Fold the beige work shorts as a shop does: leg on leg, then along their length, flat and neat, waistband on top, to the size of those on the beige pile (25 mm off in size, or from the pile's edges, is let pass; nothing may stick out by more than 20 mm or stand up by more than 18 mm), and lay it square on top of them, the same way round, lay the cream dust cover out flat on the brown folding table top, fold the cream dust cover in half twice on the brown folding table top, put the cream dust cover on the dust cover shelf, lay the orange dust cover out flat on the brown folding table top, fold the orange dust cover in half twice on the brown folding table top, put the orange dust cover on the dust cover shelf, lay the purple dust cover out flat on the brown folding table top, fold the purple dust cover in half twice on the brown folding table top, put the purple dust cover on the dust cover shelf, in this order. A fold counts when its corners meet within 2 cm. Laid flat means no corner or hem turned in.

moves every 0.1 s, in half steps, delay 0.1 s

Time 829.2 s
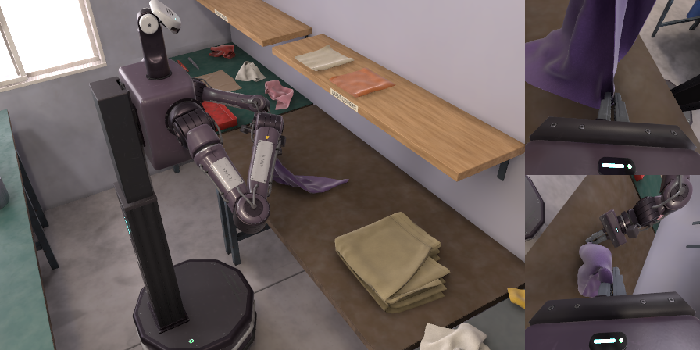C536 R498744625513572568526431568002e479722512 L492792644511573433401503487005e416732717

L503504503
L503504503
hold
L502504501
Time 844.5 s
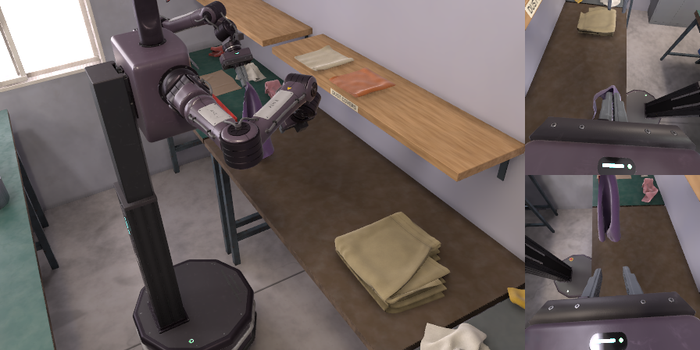C536 R508712603475574562589492545038e478659499 L474705669530574440411500455002e386673738

hold
hold
hold
hold
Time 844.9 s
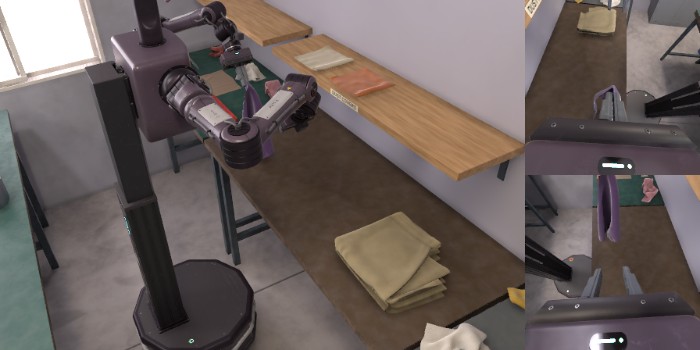C536 R508712603475574562589492545038e478659499 L474705669530574440411500455002e386673738

hold
hold
hold
R498502499 L496498487501498503500
R498504499 L490498470500496504500
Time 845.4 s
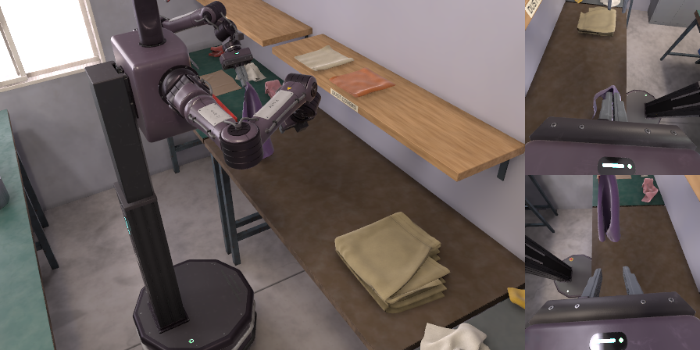C536 R508712603475574562589492545038e478659499 L474705669530574440411499455002e387674738

R498506499 L487500455499496506500
R499508497 L484498443497496510500e534504499
R501510498 L483500436496496512500e541500498
R501512498 L483502436496496512500e547504495
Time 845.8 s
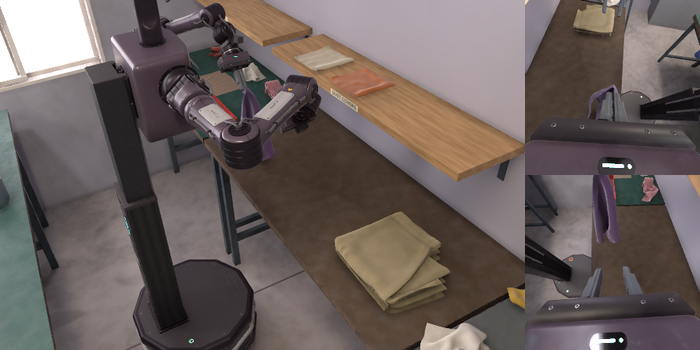C536 R509714603475574562589492545038e479660500 L471705658527575440412493452002e394674738

R501514498 L482502437498496513500e553506493
R503516499 L484502438498496513500e555500492
R503518499 L484502438499498511500e556494490
R501520498 L485502436498500513500e564494485
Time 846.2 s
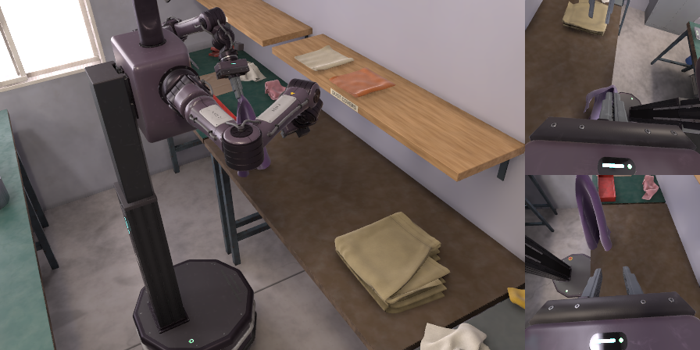C536 R510717602475574562589492545038e479661500 L468706644521577440415484450002e406674736

R501522498 L487508437500502513500e567488482
R503524499 L488516440500502513500e565492479
R504522500 L489528447501502512500
R504522502 L490538454501504512500
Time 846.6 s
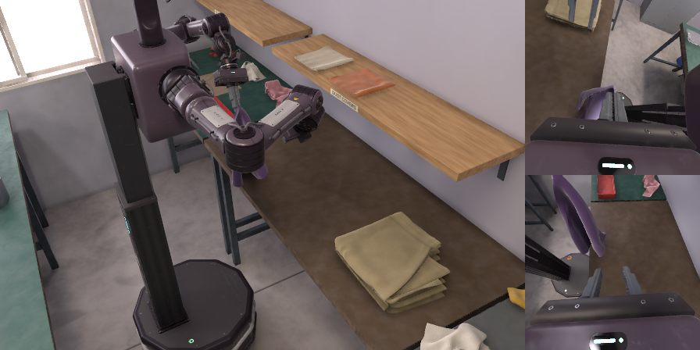C536 R511723602475574562589492545038e480664501 L466709630513579440416476451002e420674731

R502522501 L491546460499504511500
R502522501 L493552465500504509500
R502522501 L492554471501504507500
R502522501 L494558477501502507500
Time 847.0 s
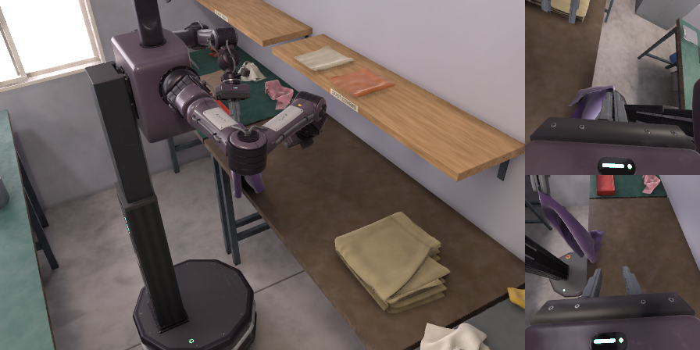C536 R513728602475574562589492545038e481666502 L465720621504580440417469454002e428680726

R504524502 L496560487502500505500
R503526504 L497562496503498504500
R501524503 L500564504
R501522503 L503564508501496503500
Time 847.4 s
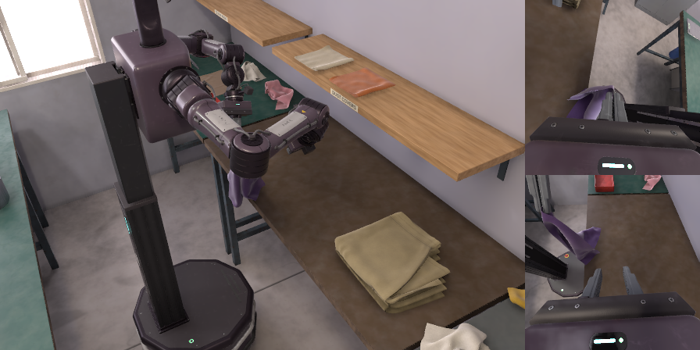C536 R514734603475574562589492545038e482669503 L465734618501581441418467453002e427687723

R501522503 L504562513504494502500
R501522503 L506558514504494502500e486528493
R501526503 L511556519504494502500
R503530504 L514552525504494500500
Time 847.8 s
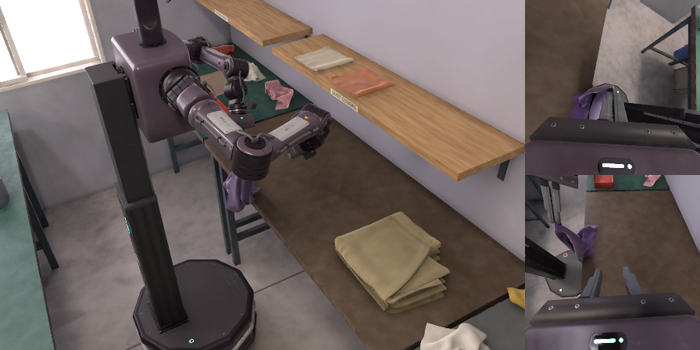C536 R515739603475574562589492545038e483672504 L466746621501582443420466450002e425691722

R502526505 L513542540505494498500
R500522504 L513530554504494496500
R497518505499502502500 L511518562504496493500
R496514507 L506512564502496492500
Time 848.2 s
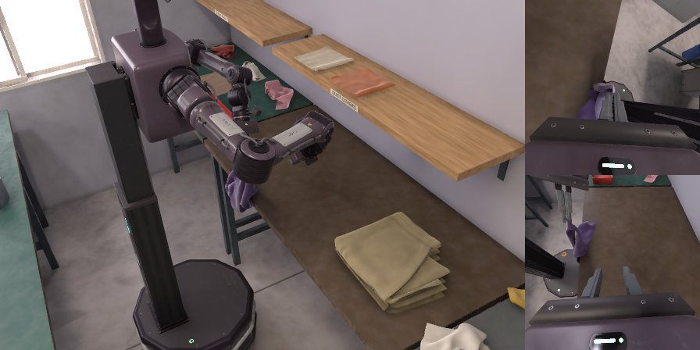C536 R516746604475574562589492545038e484676506 L470757631505584446422469445002e418692726

R497512505 L503510564502496492500
R498512504500502500500 L503510564502496492500
R497512505499502502500 L504508563502496492500
R496512504 L503506564502496492500
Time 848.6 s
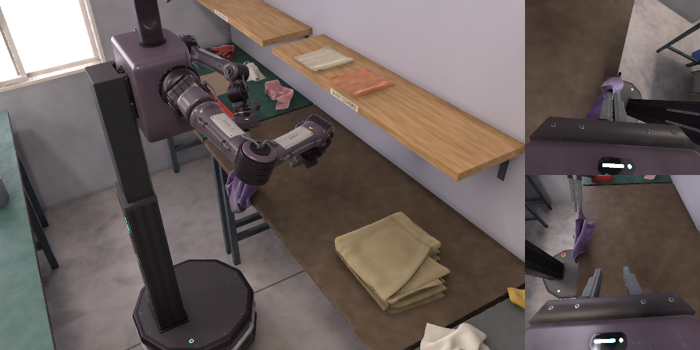C536 R516749605475574562590493544038e485678507 L472759645512584447422475442002e407689731

R496512504 L501504565502496492500
R496512504498502499500 L499502564501496494500
R496514507 L499502564501498494500
R496516507499502502500 L499500564501498494500
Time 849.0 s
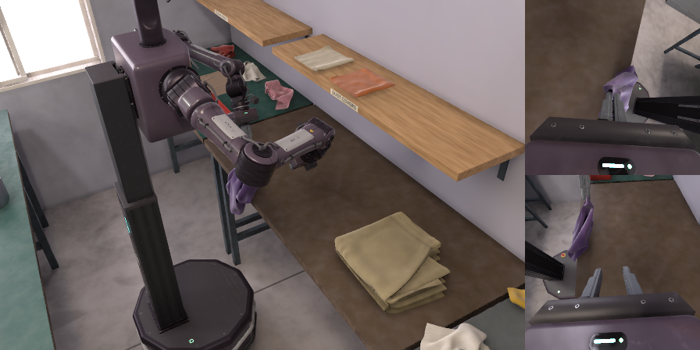C536 R515752606475575562590494543038e485680508 L472760659518584449423480440002e397685735

R496516507 L499500564501498494500
R495514506 L499500564501498494500
R496516507 L497498563501498494500
R496516507500502500500 L496498565502498492500
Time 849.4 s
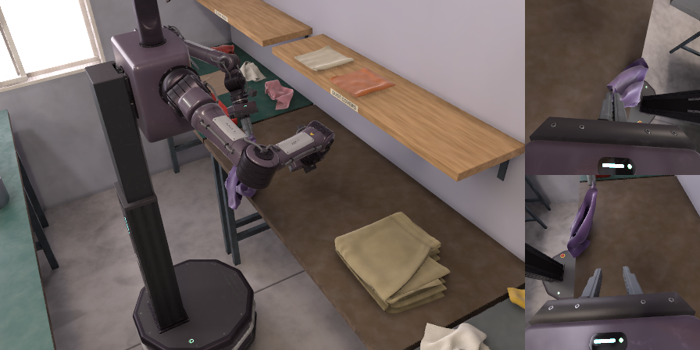C536 R515756608475574562590495543038e486683510 L472760674523583449422484439002e389680737

R494516508 L493500566
R493516510e508508511 L494500564501500494500
R495516509499502502500 L494498564501500494500
R495514509 L493500563501500494500
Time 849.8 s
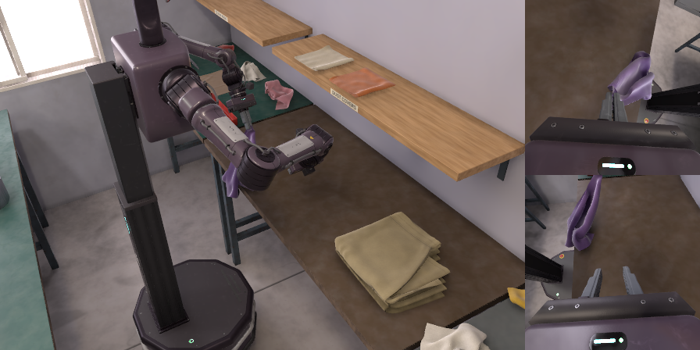C536 R514760610475574562591495542038e487685511 L472760688527582450422488439002e383677737

R493516510 L492500563501500494500
R493516510 L492500563501500494500
R494516508 L491498563503500495500
R494514508 L490498560502500496500
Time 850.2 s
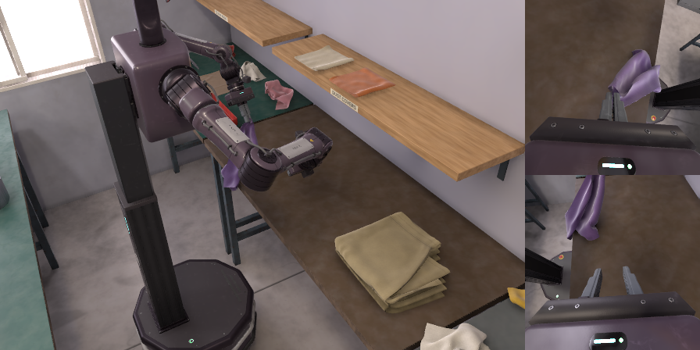C536 R513763612475574562591496541038e487687513 L470761703531581450421492439002e379674737

R495510506 L491498545500500496500
R498506504 L494498526
R497502501 L496500512
hold
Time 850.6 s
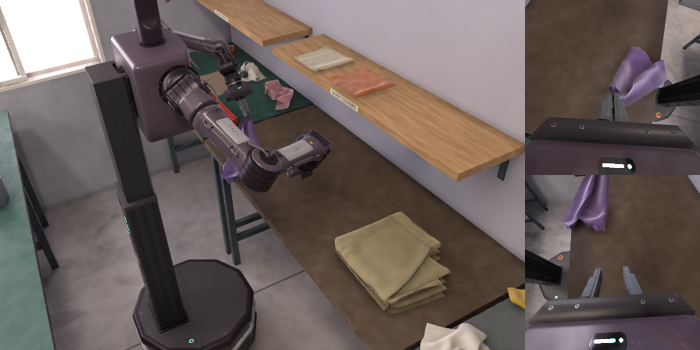C536 R513766614475574562591496541038e487689514 L469760712532581450421494439002e378673737

hold
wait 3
L499498497
hold
hold
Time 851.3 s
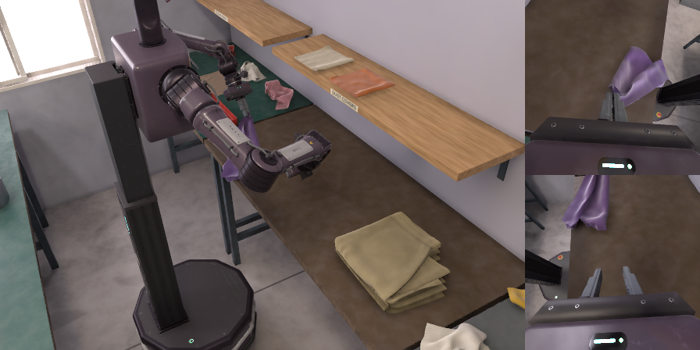C536 R513766614475574562591496541038e487689514 L469760712532581451421494439002e378673737

hold
R496500503501500498500 L504502506
R496498507503498495500 L511508514501498498500
R495498511505494489500 L519514521
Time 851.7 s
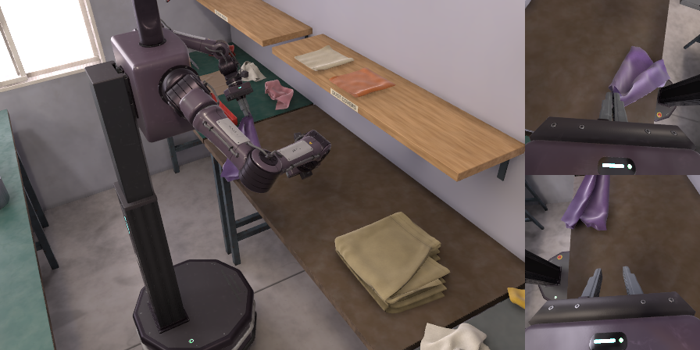C536 R512766614476574563591494542038e487689514 L470761713533581451422494438002e379674737

R493498514505492487500 L524518523501496498500
R492500516505492485500 L527520527501494498500
R491498518506490483500 L525520526501494498500
R491498518505490480500 L526522524501496498500
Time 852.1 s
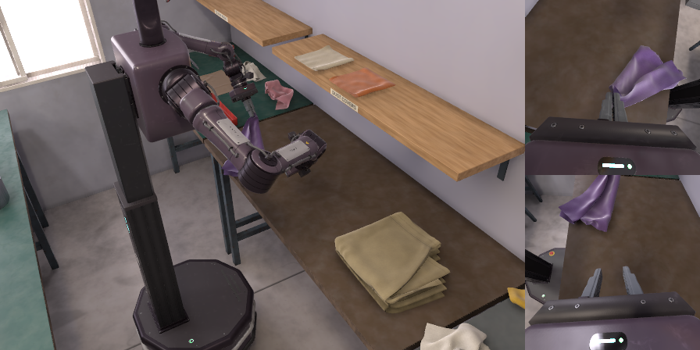C536 R511766618480574564586482547038e487689513 L476766719535580452424495436002e385677737

R490500520506488479500 L527524523501496498500
R489500521505486478500 L528526521501494498500
R490498524504486475500 L527526518502492496500
R492498525505484473500 L527528514502492496500
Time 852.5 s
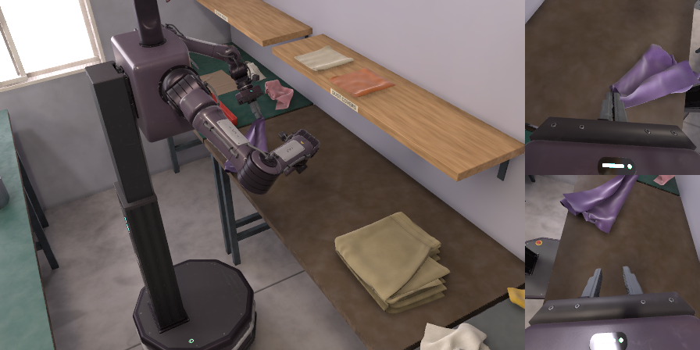C536 R509766623487575565576466555038e486690514 L483772724538580454426496433002e391681736

R489498521506482471500 L526528511503492499500
R492498521506484471500 L522526509503494499500
R492500521503484472500 L521524508502494496500
R494498521503482472500 L520522505502494496500
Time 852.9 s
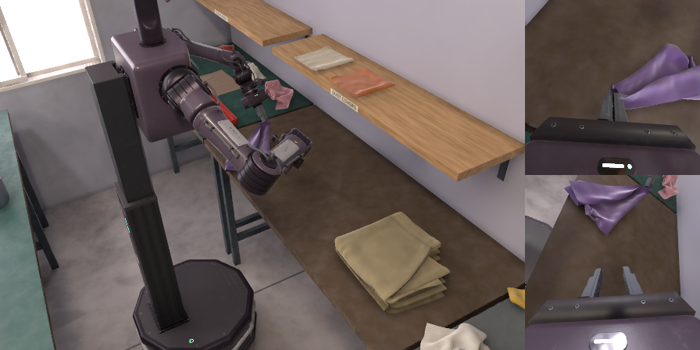C536 R508766629494575566559449563038e486692515 L488779727542580456430498429002e397685735

R494498521504482471500 L518522505501494498500
R492500521504484471500 L513522505503494499500
R493500519503484472500 L512522504
R492498521501482471500 L510520503501496498500
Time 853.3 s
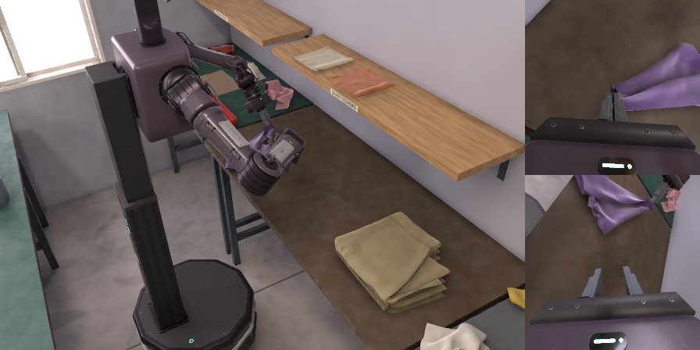C536 R506766634502574568538437568038e486694516 L492784728544580459432499427002e400688733

R491498522501482471500 L509518500
R491498522501482471500 L508518502
R492498521498482472500 L507516499
R494498521498484472500 L506514501
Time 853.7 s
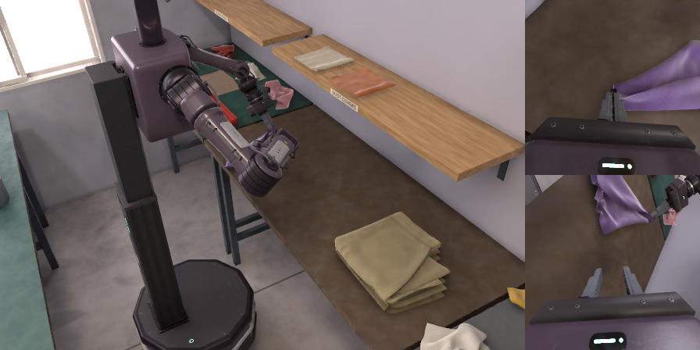C536 R505766639508573568513432572038e487696518 L494788728545580459433499426002e404691731

R492498521498482472500 L504514500
R490498520497482471500 L503514499
R490498520496484473500 L501512498
R491500513497488480500 L498510499
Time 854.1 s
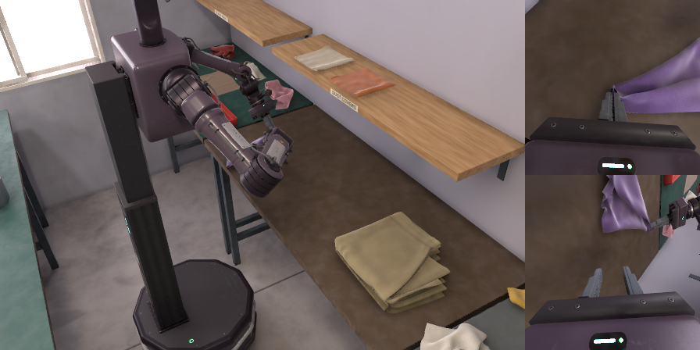C536 R503766644514572568488433574038e487699521 L496791728545579459433500426002e407692729

R494500508499492488500 L496508500
R496500503
hold
R500498500500500500500
hold
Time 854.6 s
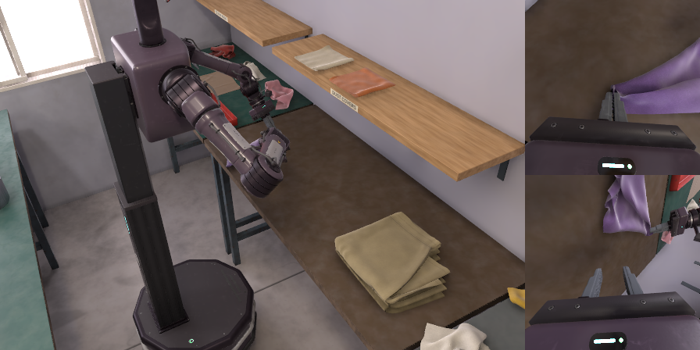C536 R503766645516572568482435574038e487700522 L496792728545579459433500426002e407693729

L496504500501500503515
L496504500501500503507
hold
hold
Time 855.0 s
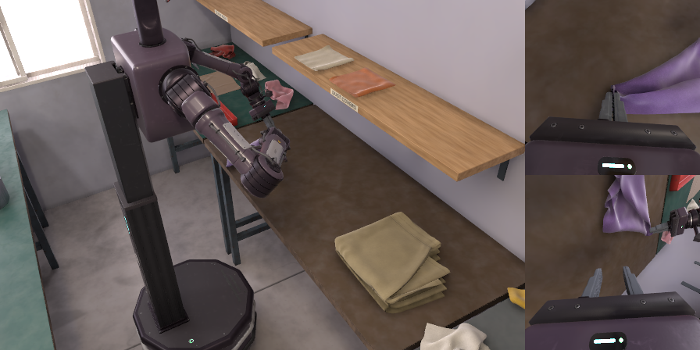C536 R503766645516572568482435574038e487700522 L496792728545579459433499426002e408693729

hold
L498498499500500500497
hold
L499496497501500498506
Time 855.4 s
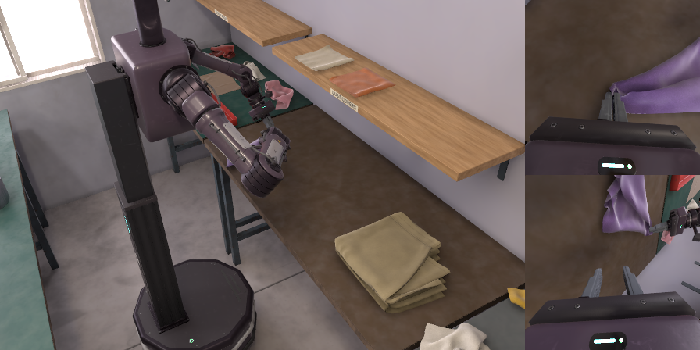C536 R503766645516572568482435574038e487700522 L495793729544580459433499426003e408693729

hold
hold
hold
hold
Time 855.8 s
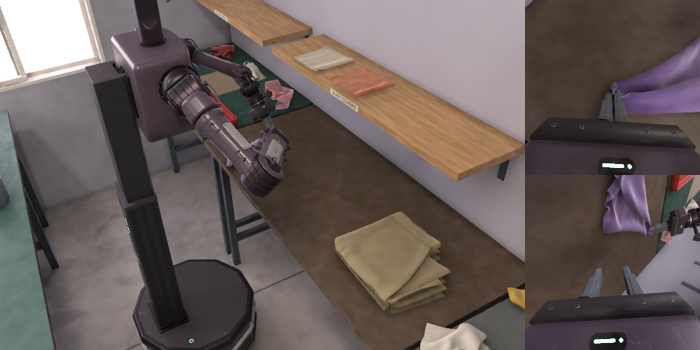C536 R503766645516572568482435574038e487700522 L495792729545579459433500426003e408693729

L498498499500500500507
L500498500
L502498501500500500506
L503496504
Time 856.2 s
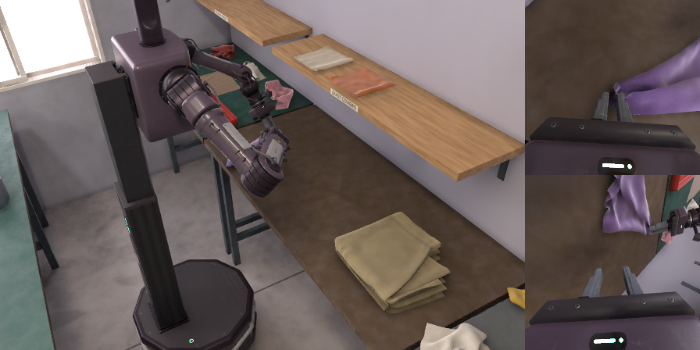C536 R503766645516572568482435574038e487700522 L496792729545579459433499426020e408693729

L503496504500500500507
L503496504
L504496502502500501507
L504496502
